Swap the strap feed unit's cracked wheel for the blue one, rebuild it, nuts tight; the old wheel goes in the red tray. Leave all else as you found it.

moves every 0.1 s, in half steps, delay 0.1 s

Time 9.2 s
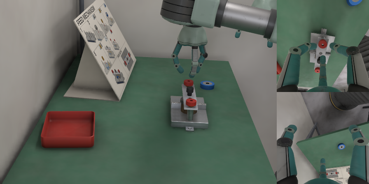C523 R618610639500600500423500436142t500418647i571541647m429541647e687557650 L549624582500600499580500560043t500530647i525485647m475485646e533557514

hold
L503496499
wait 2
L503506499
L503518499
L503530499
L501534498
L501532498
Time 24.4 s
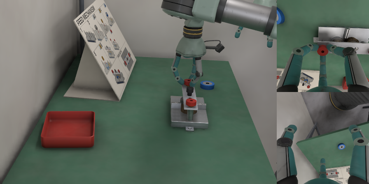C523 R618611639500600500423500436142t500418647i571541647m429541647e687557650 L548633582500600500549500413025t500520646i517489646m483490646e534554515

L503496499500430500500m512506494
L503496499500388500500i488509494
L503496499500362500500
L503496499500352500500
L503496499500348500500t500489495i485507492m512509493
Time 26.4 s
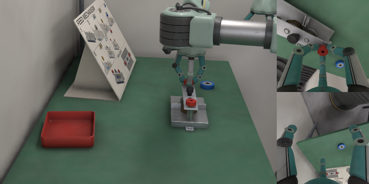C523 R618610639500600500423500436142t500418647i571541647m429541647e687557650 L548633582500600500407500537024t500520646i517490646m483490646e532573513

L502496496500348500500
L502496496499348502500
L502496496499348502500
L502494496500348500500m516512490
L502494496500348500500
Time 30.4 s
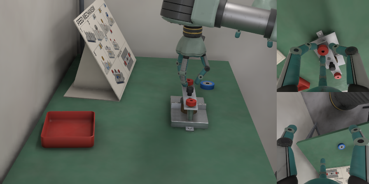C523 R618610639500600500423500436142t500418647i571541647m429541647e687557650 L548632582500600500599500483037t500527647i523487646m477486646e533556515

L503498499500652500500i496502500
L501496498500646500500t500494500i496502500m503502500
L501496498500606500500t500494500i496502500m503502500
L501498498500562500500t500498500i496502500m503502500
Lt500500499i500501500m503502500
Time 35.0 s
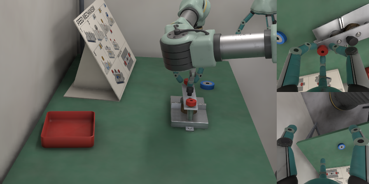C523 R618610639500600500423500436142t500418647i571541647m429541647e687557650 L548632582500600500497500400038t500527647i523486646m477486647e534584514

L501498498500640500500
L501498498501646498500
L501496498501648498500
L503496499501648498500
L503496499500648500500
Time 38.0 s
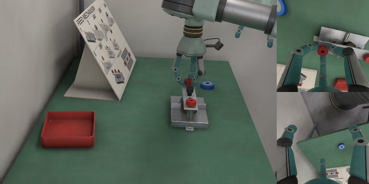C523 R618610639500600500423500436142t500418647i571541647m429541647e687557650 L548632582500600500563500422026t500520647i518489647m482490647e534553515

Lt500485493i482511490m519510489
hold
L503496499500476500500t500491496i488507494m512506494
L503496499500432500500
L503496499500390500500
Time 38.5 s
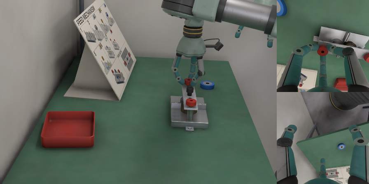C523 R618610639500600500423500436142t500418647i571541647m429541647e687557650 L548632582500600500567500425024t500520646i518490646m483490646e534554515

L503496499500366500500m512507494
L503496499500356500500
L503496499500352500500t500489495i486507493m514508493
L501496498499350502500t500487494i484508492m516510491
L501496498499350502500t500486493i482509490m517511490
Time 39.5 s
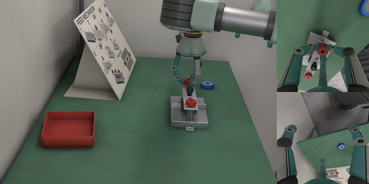C523 R618610639500600500423500436142t500418647i571541647m429541647e687557650 L549632582500600500546500589023t500520646i518490646m483491646e532562514

L501496498499350502500
L501498498499350502500
L501498498500352500500
L501496498500352500500
L501496498500350500500
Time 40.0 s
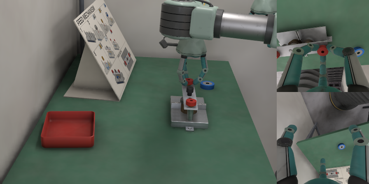C523 R618610639500600500423500436142t500418647i571541647m429541647e687557651 L549632582500600500448500585023t500519646i517490645m483491646e532568513

L502498496499350502500
L502498496499350502500
L502496496499350502500
L502496496500350500500
L502496496500350500500e505544504
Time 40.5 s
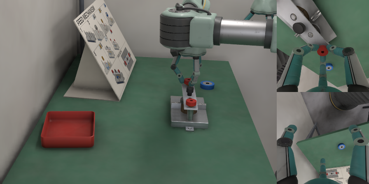C523 R618610639500600500423500436142t500418647i571541647m429541647e687557651 L548632582500600500400500500023t500519646i517490645m483491646e532574513

L502494496500352500500
L504494497500352500500
L503494499500350500500
L503494499500350500500
L503496499500350500500
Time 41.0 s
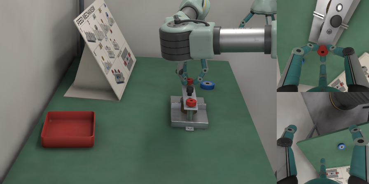C523 R618610639500600500423500436142t500418647i571541647m429541647e687557651 L548632582500600500448500415023t500519646i517490645m483491646e533582513

L503496499500376500500
L501496498500420500500
L501496498500460500500
hold
Lt500491497i489506495m513507494
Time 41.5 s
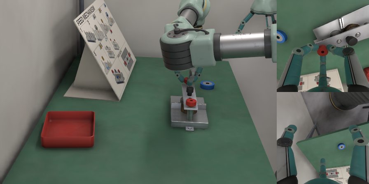C523 R618610639500600500423500436142t500418647i571541647m429541647e687557650 L548632582500600500511500401023t500519646i517490645m483491646e534585514

hold
L503496499500504500500t500491496
L503488499500522500500
L502478501500546500500
L497466507500570500500
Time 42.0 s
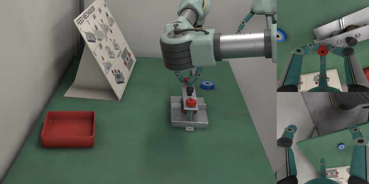C523 R618610639500600500423500436142t500418647i571541647m429541647e687557650 L548631582500600500507500400024t500520646i518490646m483491646e534584514

L491458520500586500500
L476464546500594500500
L464478572500598500500t500489495i486508493m514508492
L456502590500600500500t500487494i484509492m516509491
L452522592502600501500t500486494i483510491m518510490
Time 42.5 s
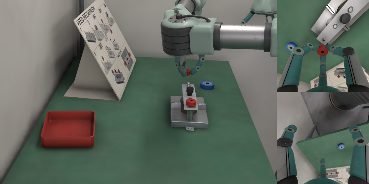C523 R618610639500600500423500436142t500418647i571541647m429541647e687557650 L544625590501600500450500414024t500520646i518490646m483491646e535575522

L455546587502600501500
L460564576502602501500
L468580558502602501500
L479586541502600501500
L489578524502592501500
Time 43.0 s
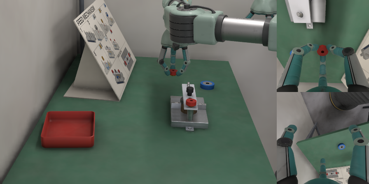C523 R618611639500600500423500436142t500418647i571541647m429541647e687557651 L536636606501600499406501466023t500519646i518490646m483490646e541576536

L495564511502578501500
L499548502502554501500
L501534498
L501522498t500489495i485507493m515509492
L502514496t500491496i488506494m512508494
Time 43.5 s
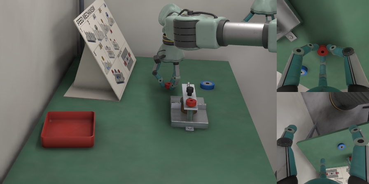C523 R618610639500600500423500436142t500418647i571541647m429541647e687557651 L535648608501600500400501508023t500519646i518490646m483490646e543581538

L503508499
Lt500493497i491505496m509506495
L503498499t500497499i497502499m503502499
L502496496t500501500i501500500m500499500
Lt500502500i502499500m499499500
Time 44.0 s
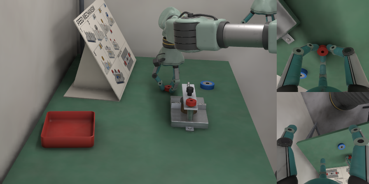C523 R618610639500600500423500436142t500418647i571541647m429541647e687557651 L535650608500600500400500508025t500520646i518489646m482490646e543582538

Lt500503500i502498500m498498500
Lt500504500i503498500m497498500
Lt500507500i506497500m493496500
Lt500506500
hold
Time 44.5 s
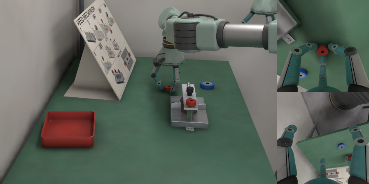C523 R618610639500600500423500436142t500418647i571541647m429541647e687557651 L535650608500600500400500508038t500527646i523486646m477487646e543582538

L503494499500502500500
L503484499500520500500
L503470499502542501500
L503448495502566501500
L502430486502584501500
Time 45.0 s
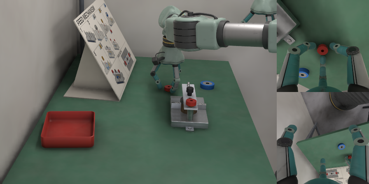C523 R618610639500600500423500436142t500418647i571541647m429541647e687557651 L535647608500600500402500521043t500529646i526485646m474485647e542579538

L508410464500594500500
L514400438500598500500
L518402409500600500500
L521414389500600500500
L525432372498600499500
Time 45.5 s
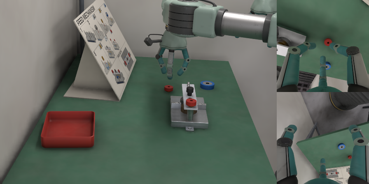C523 R618610639500600500423500436142t500418647i571541647m429541647e687557651 L536630599500600501434499576043t500529646i526485646m474485647e536565525

L527448362498600499500
L529462359498600499500
L529472357498600499500
L530482355498600499500
L530490355498600499500
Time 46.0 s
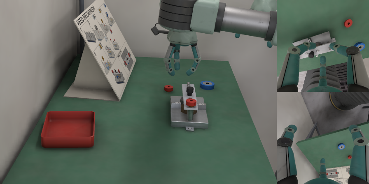C523 R618610639500600500423500436142t500418647i571541647m429541647e687557651 L541621572499600501498499600043t500529646i526485646m474485647e530558499

L529502363498600499500
L527508376498598499500
L523514400498592499500
L518516424498580499500
L510512454498556499500
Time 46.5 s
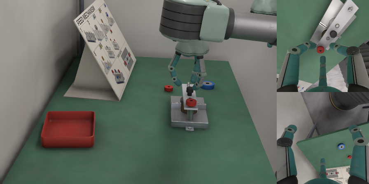C523 R618610639500600500423500436142t500418647i571541647m429541647e687557650 L546622547500600500560500580043t500529646i526485646m474485647e531558477

L507508477498532499500
hold
L504498497500504500500
hold
hold
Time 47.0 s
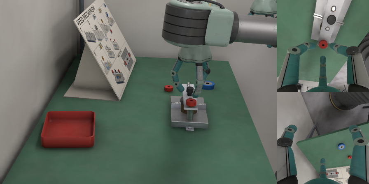C523 R618611639500600500423500436142t500418647i571541647m429541647e687557651 L546624543500600500574500567043t500529646i526485646m474485647e532559474

L503508499
L504520500
L504532500
L504534500
L503530499
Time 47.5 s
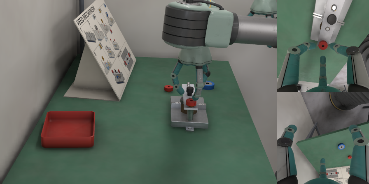C523 R618610639500600500423500436142t500418647i571541647m429541647e687557651 L546627543500600500574500567043t500529646i526485646m474485647e532560475

L503526499t500496500i497501500m503502500
L503520499t500489500i490505500m510506500
L503514499i490505500
L503508499t500497499i496503499m505503498
Lt500490495i488507493m513507493
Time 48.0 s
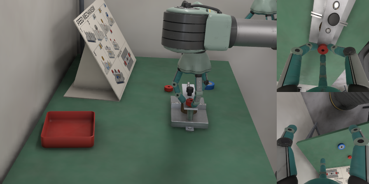C523 R618610639500600500423500436142t500418647i571541647m429541647e687557651 L547632543500600500574500567026t500521647i518489647m482490647e531562475

Lt500481490i478514486m522513486
Lt500476487i473516481m527516481
Lt500482492i479512488m520512488
Lt500485493i482511490m518510490
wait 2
L502498501500454500500
L502498501500408500500
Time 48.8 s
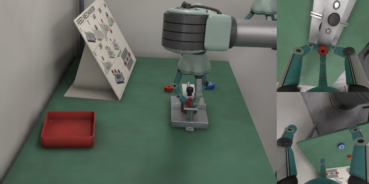C523 R618610639500600500423500436142t500418647i571541647m429541647e687557651 L547633543500600500574500567023t500520645i517490645m484491645e531563475

L502498501500372500500
L500498500500358500500
L500498500500354500500t500482491i479513487m520513487
L500498500499350502500t500480489i476514484m523515484
L501498498499350502500t500477488i473516482m525516482
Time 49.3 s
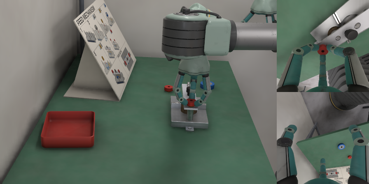C523 R618610639500600500423500436142t500418647i571541647m429541647e687557651 L547633543500600500497500600023t500520645i517490645m484491645e531567474

L501498498499350502500i474516482
L501498498500350500500t500478488e499514502
L501498498500350500500m526515482
L501498498500350500500
L501498498500352500500
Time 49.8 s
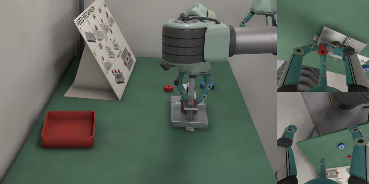C523 R618611639500600500423500436142t500418647i571541647m429541647e687557651 L547633543500600500413500549022t500519645i516490645m483491645e531570474

L501498498500352500500
L501498498500352500500
L501498498500350500500
L501498498498350499500
L501498498498350499500e499514506
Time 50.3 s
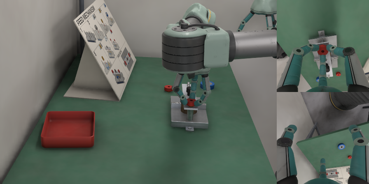C523 R618610639500600500423500436142t500418647i571541647m429541647e687557651 L546633543500600500412500452022t500519645i517490645m484490645e532574474

L503498499500350500500t500483492i480513488m520513488
L504498497500350500500t500494498i493505497m507505497
L504498497500358500500t500501500i500499500m499500500
L504500497500396500500t500502500i501499500m498499500
Lt500503500i502499500m497499500
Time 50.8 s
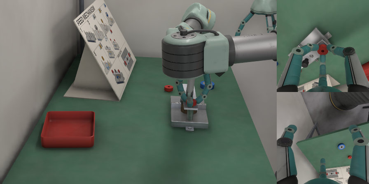C523 R618610639500600500423500436142t500418647i571541647m429541647e687557650 L546633543500600500494500400026t500521646i518489646m482489646e532577474

hold
hold
L503496499500498500500i500499499
hold
hold
L502496501500546500500
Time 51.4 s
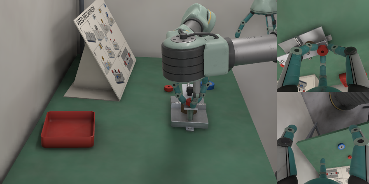C523 R618610639500600500423500436142t500418647i571541647m429541647e687557650 L546633543500600500511500401031t500523646i520488645m480489646e532578474

L502498501500594500500
L502498501500632500500t500501500i501500501m499499500
L503498499500646500500t500502500i502499501m498498500
L503496499500650500500t500503501i503499502m497498501
L503496499500652500500
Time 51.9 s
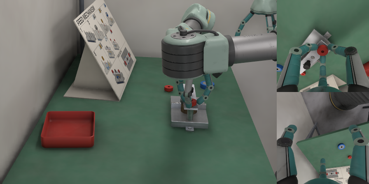C523 R618610639500600500423500436142t500418647i571541647m429541647e687557650 L546633543500600500446500416033t500525646i521487645m479487646e532575474

L503496499500652500500
L503498499500652500500t500501500e497478505
L503498499500652500500
L503496499502652501500
L502496501502652501500
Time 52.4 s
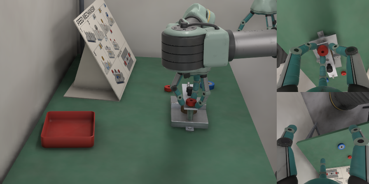C523 R618610639500600500423500436142t500418647i571541647m429541647e687557651 L546633543500600500400500504037t500527646i523487647m477487646e531571474

L504496500500654500500
L503498499500654500500
Re498502499 L503498499500654500500e498478508
L503498499500652500500
L503496499500652500500
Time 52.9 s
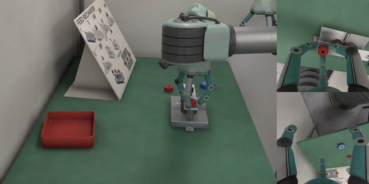C523 R618610639500600500423500436142t500418647i571541647m429541647e687557650 L546633543500600500454500589037t500527646i523487647m477487646e531567474

L503496499500652500500
L503496499500652500500
L502496501500652500500
L503496499500652500500
L503498499500652500500e499478506
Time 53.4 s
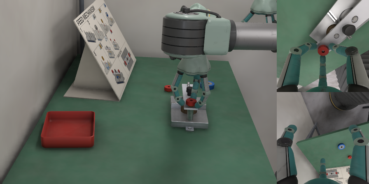C523 R618610639500600500423500436142t500418647i571541647m429541647e687557650 L546633543500600500553500585037t500527646i523487647m477487646e531564475

L503498499500652500500
L503498499500652500500
L503496499500652500500
L503496499501654498500
L503496499501654498500t500496500i496502500m503502500
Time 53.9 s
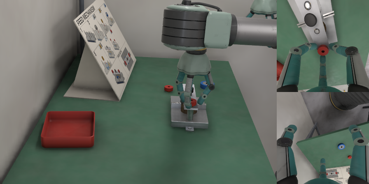C523 R618610639500600500423500436142t500418647i571541647m429541647e687557650 L546633543500600500600500497037t500527646i523487647m477487646e531560475

L502498501500652500500i495503500m504503500
L502498501500644500500t500496500e500478513
L503498499500606500500t500496500i495503500m504502500
L503496499500562500500t500496500i500501500m504502500
Lt500498499i496503498m503502499
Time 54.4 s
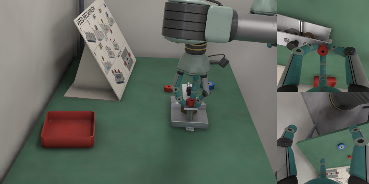C523 R618611639500600500423500436142t500418647i571541647m429541647e687557650 L546633543500600500557500418028t500522647i519488647m481489647e532557476

Lt500493497i489508494m509505495
Lt500490495i485510492m513507493
Lt500491496
L503496499500474500500i486508493
L503496499500430500500
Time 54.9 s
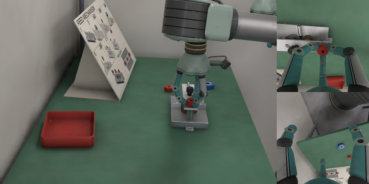C523 R618610639500600500423500436142t500418647i571541647m429541647e687557650 L546633543500600500553500415024t500520646i518490646m483490646e532557476

L503496499500388500500
L503496499499364502500
L503496499499354502500
L504496500499352502500t500490496i484509492m513507493
L503496499500350500500t500488495i482510491m515508492
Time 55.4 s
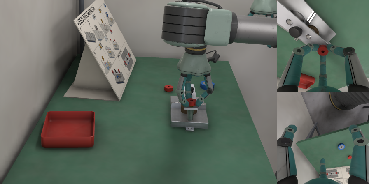C523 R618610639500600500423500436142t500418647i571541647m429541647e687557650 L546633543500600500599500485024t500520646i518490646m483490646e531560475

L503496499500350500500t500487494i481511489m517509491
L503496499500348500500e498512499
L503494499500348500500
L503494499499348502500
L503496499499348502500
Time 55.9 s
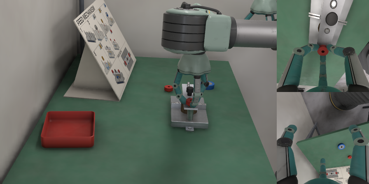C523 R618610639500600500423500436142t500418647i571541647m429541647e687557650 L546633543501600500564500577024t500520646i517490646m483491646e531563475

L503496499499350502500
L503496499500350500500
L502496501500350500500
L502494501500348500500
L503494499499348502500
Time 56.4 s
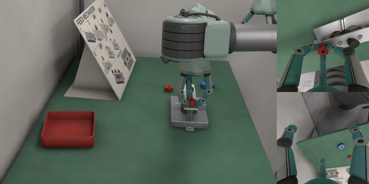C523 R618610639500600500423500436142t500418647i571541647m429541647e687557650 L547633543501600500467500594024t500520646i517490646m483491646e531567474

L503496499499348502500e498512504
L503496499499350502500
L501496498500350500500
L501494498500350500500
L501494498500348500500
